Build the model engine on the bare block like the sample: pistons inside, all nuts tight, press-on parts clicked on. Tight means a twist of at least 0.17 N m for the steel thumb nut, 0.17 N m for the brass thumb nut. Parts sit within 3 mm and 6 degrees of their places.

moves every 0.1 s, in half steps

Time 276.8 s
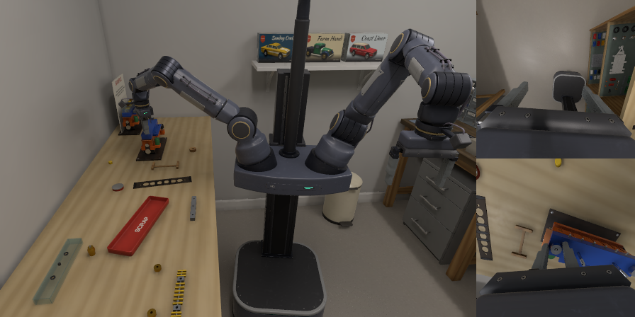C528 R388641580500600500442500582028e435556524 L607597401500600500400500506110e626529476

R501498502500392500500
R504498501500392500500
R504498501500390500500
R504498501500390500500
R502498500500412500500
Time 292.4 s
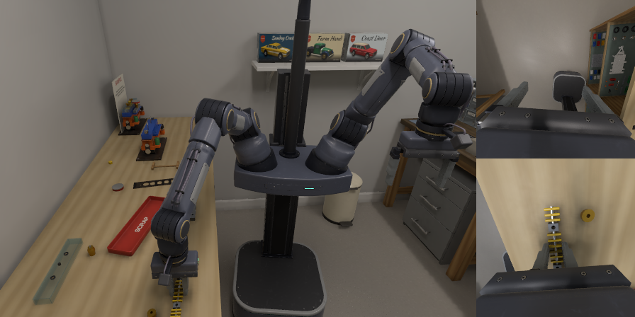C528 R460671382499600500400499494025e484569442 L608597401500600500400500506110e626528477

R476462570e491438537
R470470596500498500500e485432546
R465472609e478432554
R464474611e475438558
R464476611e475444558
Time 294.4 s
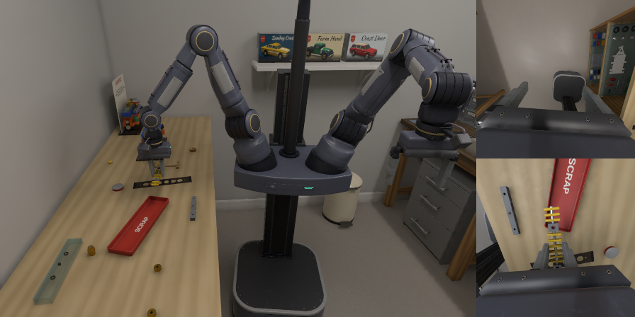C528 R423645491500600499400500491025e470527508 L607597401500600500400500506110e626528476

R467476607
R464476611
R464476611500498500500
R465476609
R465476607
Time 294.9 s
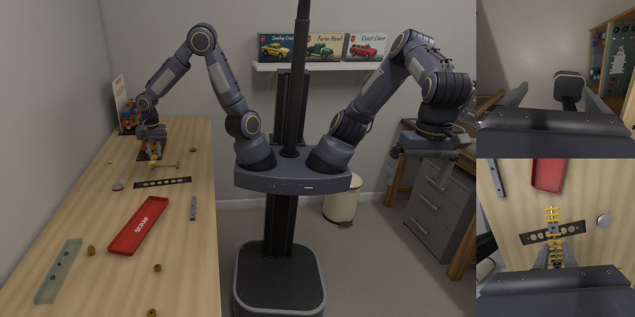C528 R414639519500600499400500490025e470526512 L607597401500600500400500506110e626528476

R465476609
R464476611
R464476611
R467476609
R467476609
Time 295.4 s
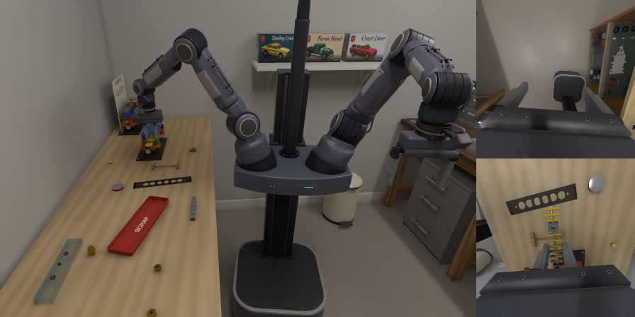C528 R404633548501600499400500490025e460532511 L607597401500600500400500506110e626528476

R465476609500498502500
R464476611
R467478607e439552530
R467480607502498500500
R466486611
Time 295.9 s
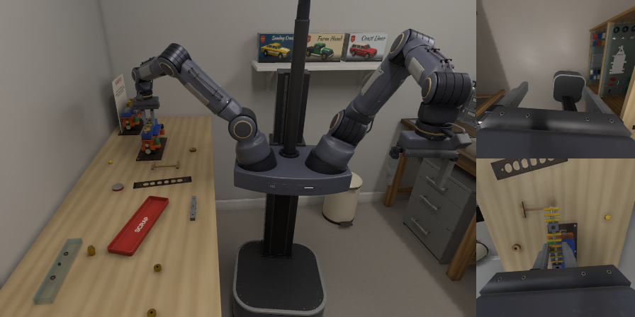C528 R395628573500600499401500489025e444545518 L607597401500600500400500506110e626528476

R467492609
R466494611
R465496607
R471498590
R480498565
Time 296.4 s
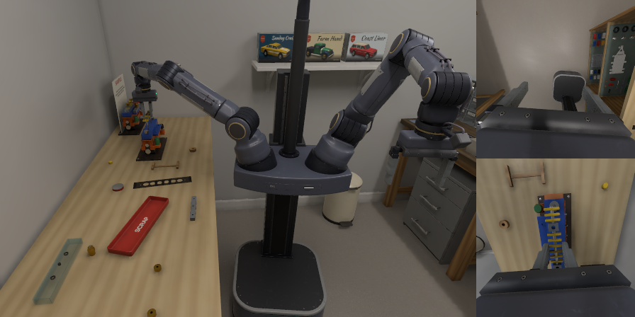C528 R386627601501600499401501489025e434562539 L607597401500600500400500506110e626528476

R490496533
R499496512
hold
hold
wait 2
R502498499
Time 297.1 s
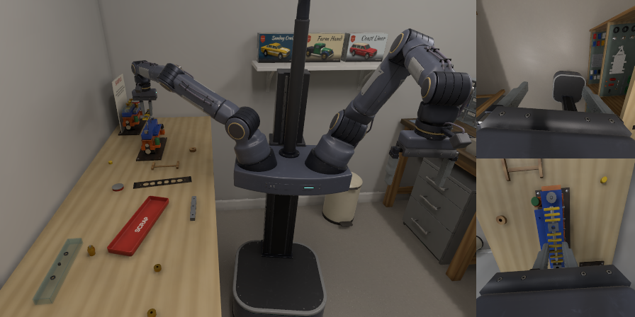C528 R385627604500600500401500489025e434566544 L607597401500600500400500506110e626528476

hold
R504498499
hold
hold
hold
R502512500
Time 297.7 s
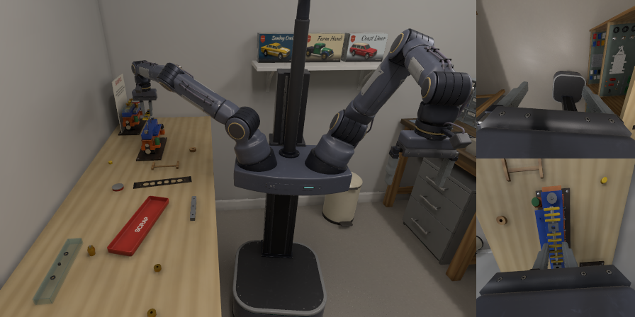C528 R385627604500600500401500489025e434565543 L607597401500600500400500506110e626528476

R504524501
R504528499
R502518500
R502510500
hold
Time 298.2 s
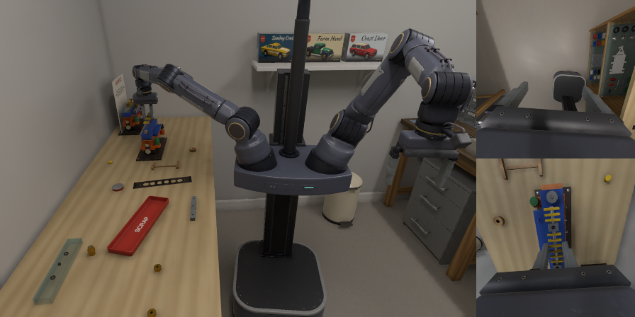C528 R385631604500600500401500489025e434566543 L607597401500600500400500506110e626528476

hold
hold
R502504500498502500510
R502502500500502500509
R500502500500500500500
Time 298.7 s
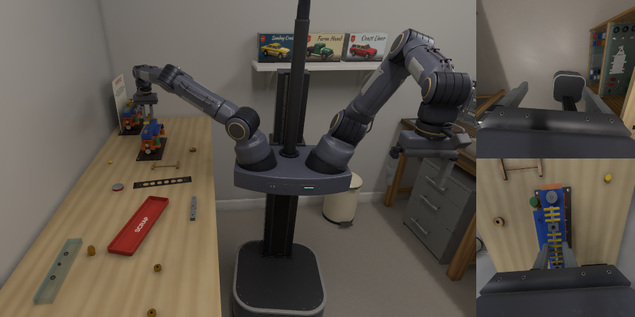C528 R385632604500600500401500489025e434566543 L607597401500600500400500506110e626528476

hold
hold
hold
R504496501500500500540
R504490501500500500540
R502482500500500500540
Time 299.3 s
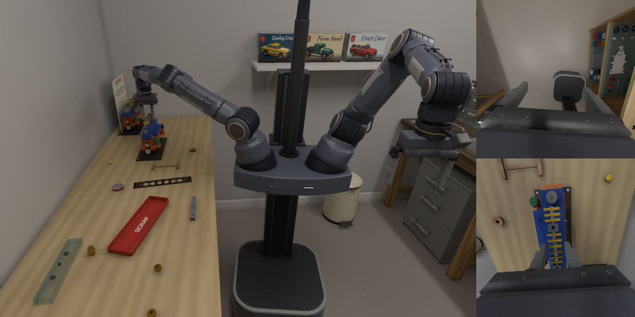C528 R385632604500600500401500489040e434566543 L607597401500600500400500506110e626528476

R502478500500500500540
R502480500500500500540
R502480500500500500540
R502480500500508502527
R504486501500544502500
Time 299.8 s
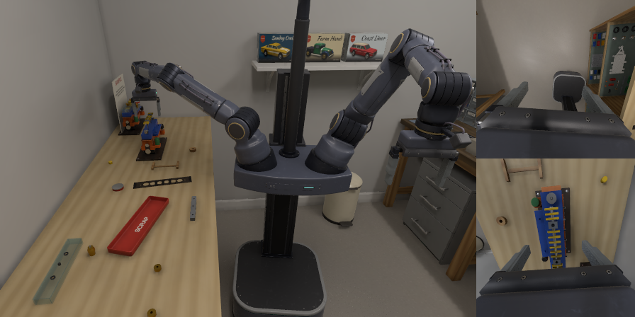C528 R385627604500600500400500491110e434565543 L607597401500600500400500506110e626528476

R504496501500582500500e493510494
R502500500500604500500
R500500500500608500500
R502498500500608500500
R502498500500608500500
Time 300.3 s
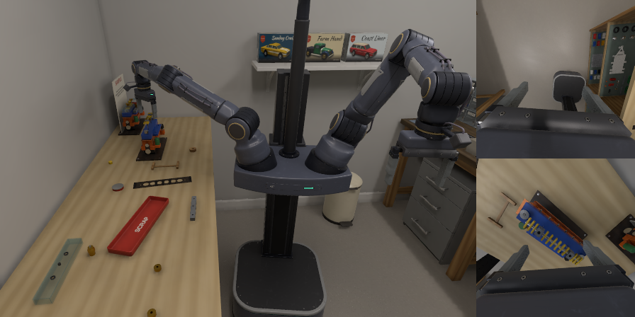C528 R385626604500600500429500570110e433567542 L607597401500600500400500506110e626529476

R504498501500608500500
R502500500500600500500e491512496
R502508500500564500500
R502518500
R504520501500504502500
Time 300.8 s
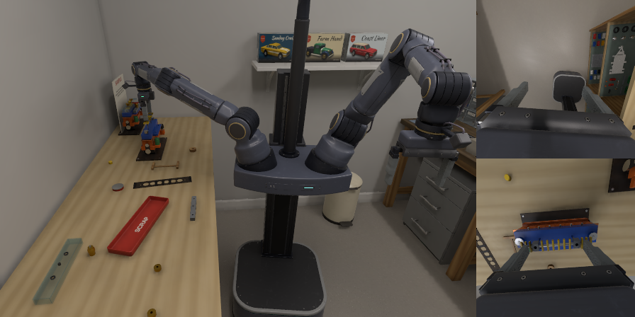C528 R385628604500600501489499599110e432569541 L607597401500600500400500506110e626528476

R504522501
R502520500500500500500
R502528500
R502524500
hold
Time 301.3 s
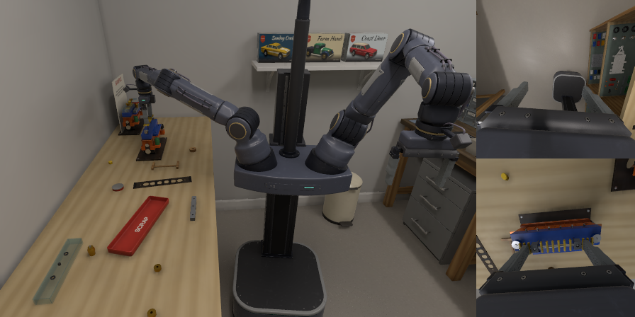C528 R385632604499600500490500599110e431570540 L608597401500600500400500506110e626528476

hold
R502508500
hold
R502514500
R502520500
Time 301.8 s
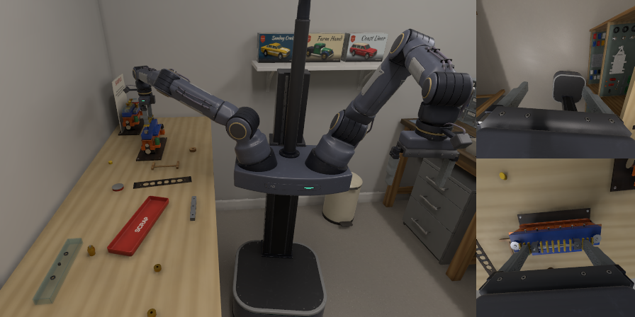C528 R385633604499600502490498599110e431570540 L608597401500600500400500506110e626528476

R502526500
R502526500
R502520500
hold
hold
hold
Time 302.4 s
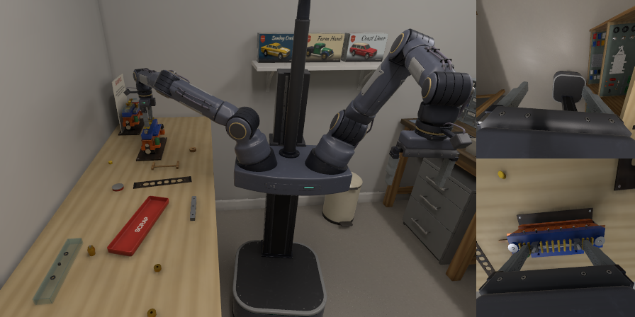C528 R385636604500600500490500599110e430571540 L607597401500600500400500506110e626528476

hold
R502514500
R502520500
R502524500
R502524500
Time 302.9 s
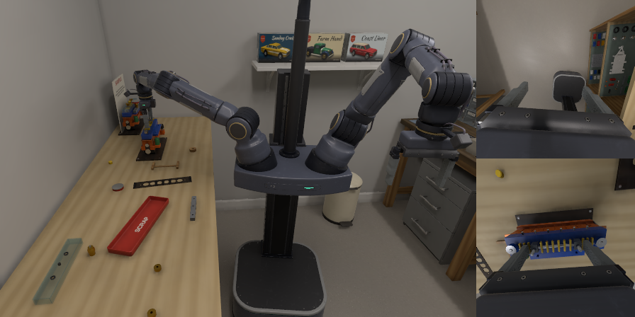C528 R385638604499600501489499599110e430572540 L608597401500600500400500506110e626528476

hold
hold
hold
R502518499494500499500
R502518499490500498500
hold
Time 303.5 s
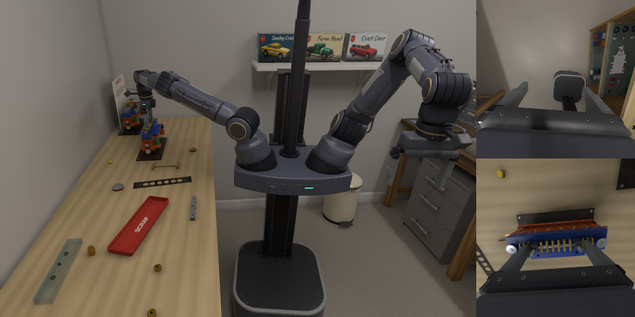C528 R385638604500600499490501599110e430572541 L608597401500600500400500506110e626528476

hold
hold
R502502499498498500500
R502486500500498500500
R502462500
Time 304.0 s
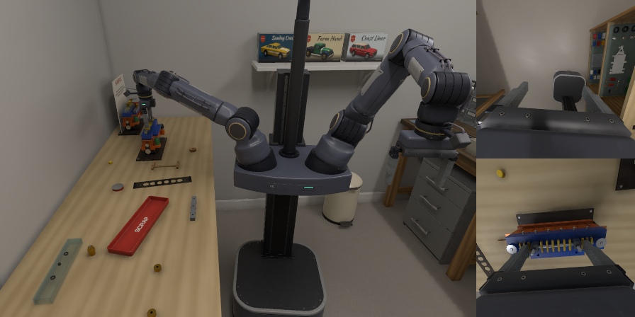C528 R385636604500600500489500599110e430572541 L607597401500600500400500506110e626529476

R503442497500502500500
R500436473500506500500
R497442448500514500500
R491460421500524500500e500464432
R488484406500530500495e499468419
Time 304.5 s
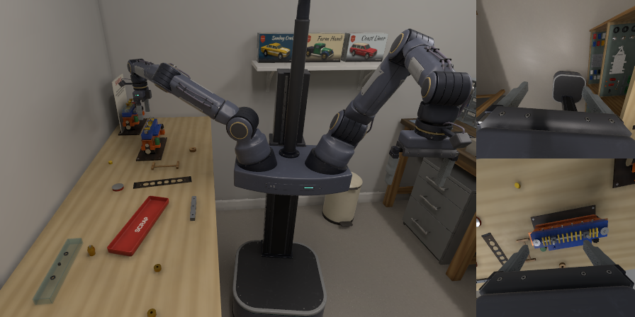C528 R384623592500600500502500600110e432563533 L607597401500600500400500506110e626529476

R486500398500534500500e503470414
R489504396500534500500e510470420
R488510392500534500495e512476418
R489518396500532500500
R488522398498532500495
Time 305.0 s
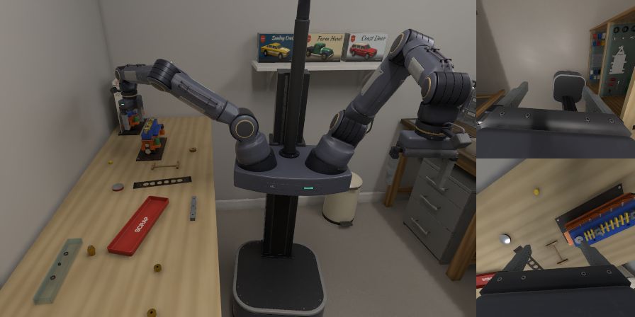C528 R380626564500600501532499595095e435556511 L607597401500600500400500506110e626529476

R488526398498532500500
R488526400500532500495
R487528396500534500500
R488528398500532500495e511508439
R488528398500532500500e511512439
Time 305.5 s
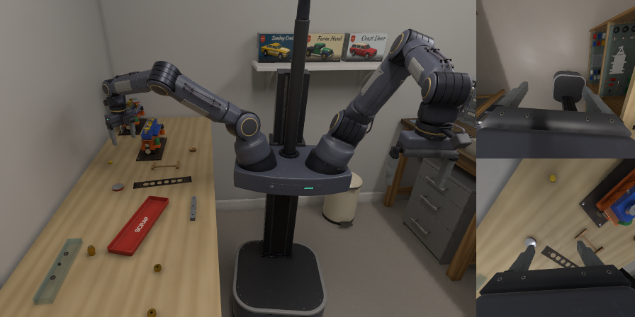C528 R376634536500600501558499581085e439555495 L607597401500600500400500506110e626529476

R488528398500532500495e510514443
R488528398498534501500e512516445
R488528400498532501495
R488526400500532500500
R486526398500532500495
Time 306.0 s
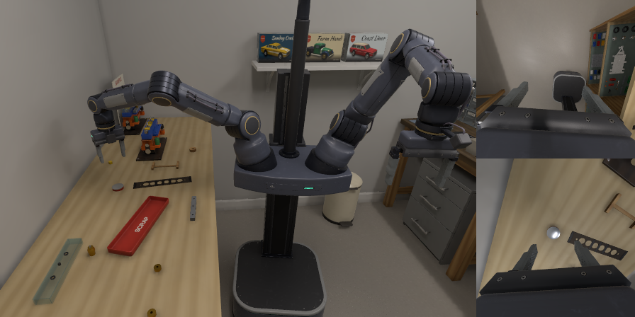C528 R373642509500600501580499560070e442560481 L607597401500600500400500506110e626529476

R489528396500534500500
R488526398500534500495
R488526398498532501500e507540454
R488526400498532501495
R488528400500532500500
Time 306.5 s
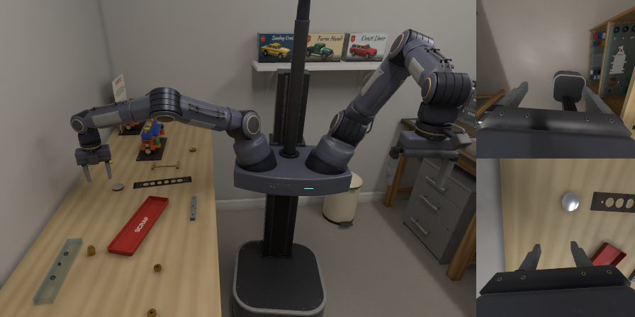C528 R369649482500600501594500534060e444569469 L607597401500600500400500506110e626529477

R488528398500532500500
R489526403500532500500
R490520425500526502500
R494514449498518501500
R497506472498510501497
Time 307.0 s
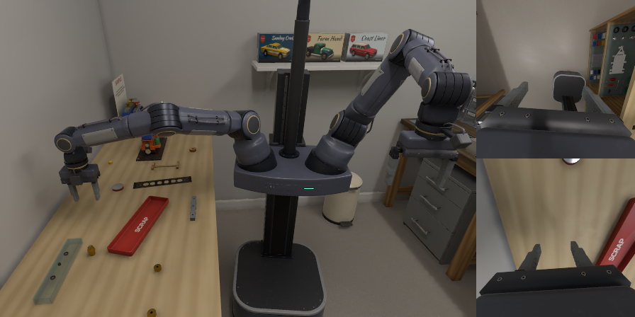C528 R367655461500600500599500512060e443579464 L607597401500600500400500506110e626529477

R500498492500502500497
R502498500500500500497
R501498502500500500497
hold
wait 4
R503496503
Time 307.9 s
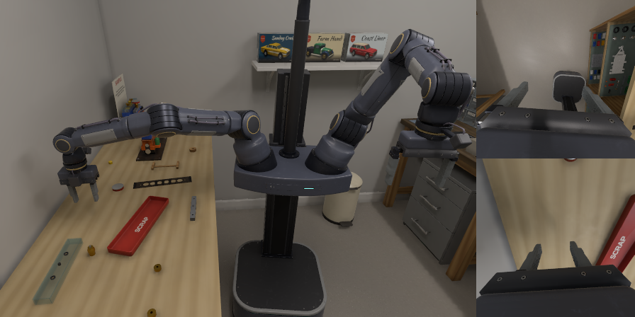C528 R366655460500600501599500512057e443580464 L607597401500600500400500506110e626529477

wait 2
R501498502
hold
B501500500
B507501500
B518503500
B532506500
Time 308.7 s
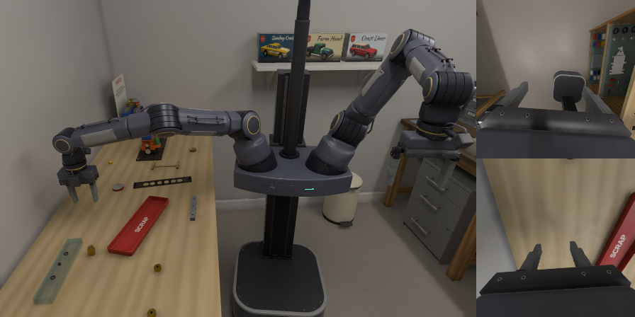C528 R367655458500600500599500512057e443580460 L607597398500600500400500506110e626529473

B544508500
B553510500
B559511501
B563512501
B562511500
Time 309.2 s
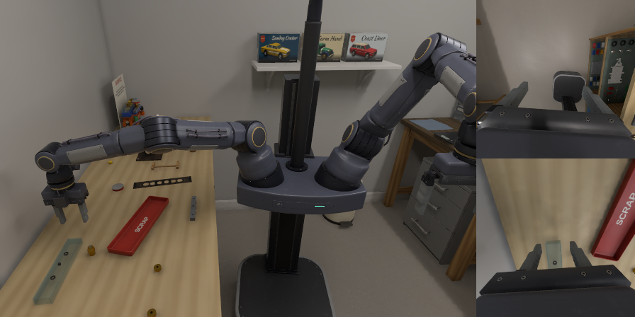C528 R370655429500600501599500512057e447580432 L611597369500600500400500506110e630529445

B561511500
B554510500
B544508500
B534506500
B521504501
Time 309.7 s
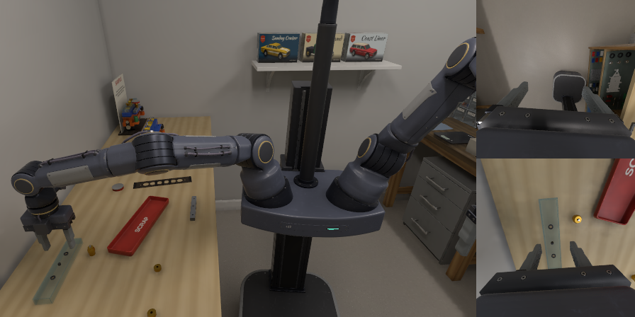C528 R374655403500600501599500512057e450580406 L615597343500600500400500506110e633528420

hold
hold
hold
hold
hold
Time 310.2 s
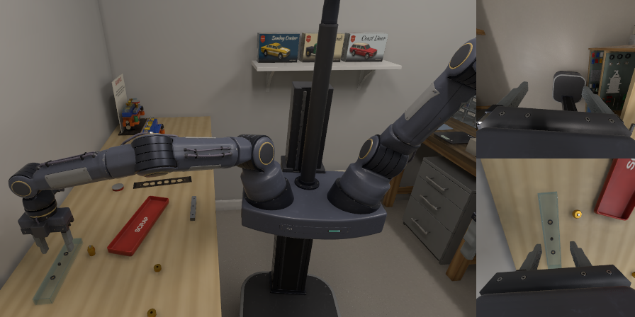C528 R374655401500600501599500512057e450580404 L615597342500600500400500506110e633529418

hold
hold
hold
R498514501
R491534502
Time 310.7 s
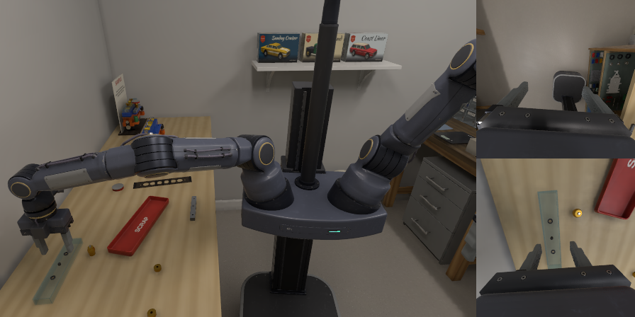C528 R374656401500600501599500512057e450581404 L615597342500600500400500506110e633529417

R489546501498502501500
R491544504
R495542503
R500538502
R502536500
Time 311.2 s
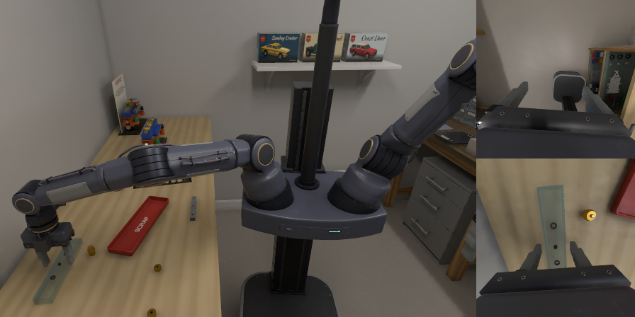C528 R371668401500600500599500511057e447588405 L615597341500600500400500506110e633529417

R502528500
R501516502
R501504502
hold
R502498500500500500496
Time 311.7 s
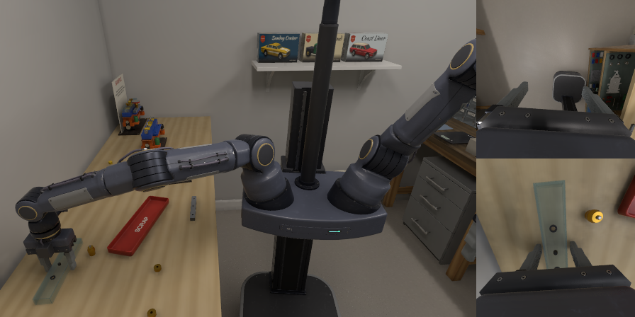C528 R371673401500600500599500511057e446590405 L615597341500600500400500506110e633529417

hold
hold
R501496502500500500496
hold
R501496502500500500496
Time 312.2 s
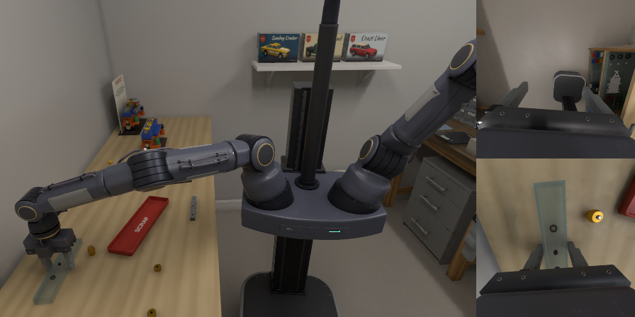C528 R371673401500600500599500511049e446591405 L615597341500600500400500506110e633529417

hold
R502498500500500500496
hold
hold
R503498503
R503498503500500500496
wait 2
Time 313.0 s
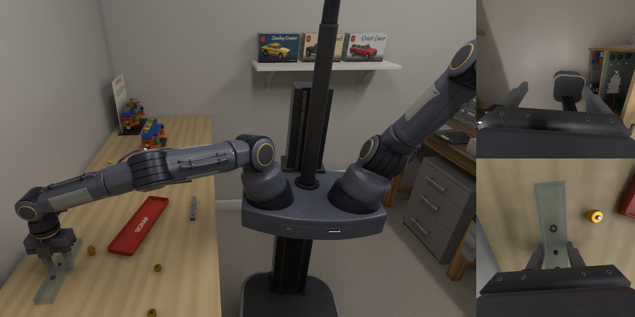C528 R371673401500600500599500511043e446591405 L615597341500600500400500506110e633529417

R506478516
R510460533
R516450562e512452501
R521454588e513448505
R526458603e509448513
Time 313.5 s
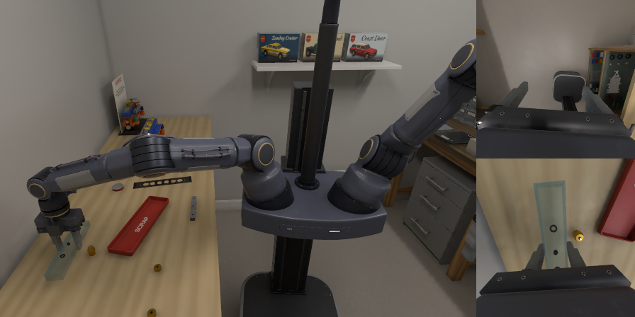C528 R375663415500600500599500511043e448581406 L615597341500600500400500506110e633528417

R527464606e505452520
R527466606e502456525
R527468606e499460529
R529468608e496462532
R528468604e493466535
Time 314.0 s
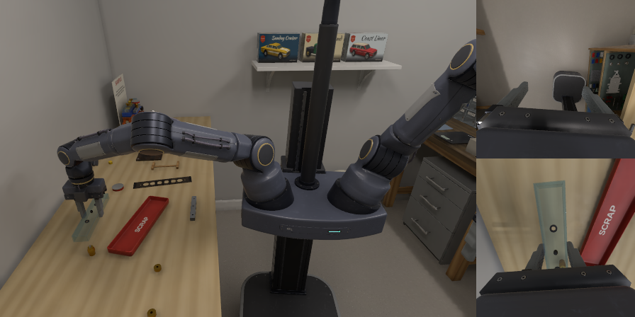C528 R381655443500600500599500511043e448569413 L615597342500600500400500506110e633529417

R526468603e493470537
R525468605e492474539
R527466606e489476543
R527466606e489480545
R527468606e488482549
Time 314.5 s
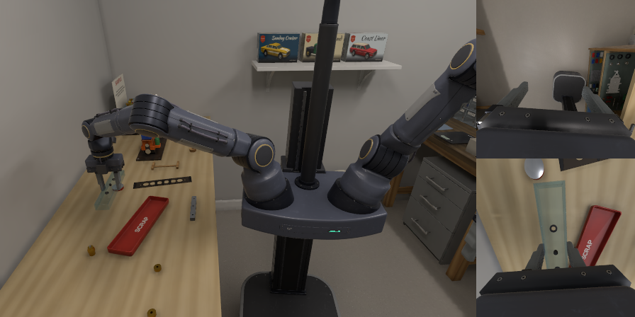C528 R388647470500600500599500511043e446562424 L615597342500600500400500506110e633529417

R527470606e487486550
R526468603e487490552
R527468606e486494554
R527468606e486496556
R527468606e485500560
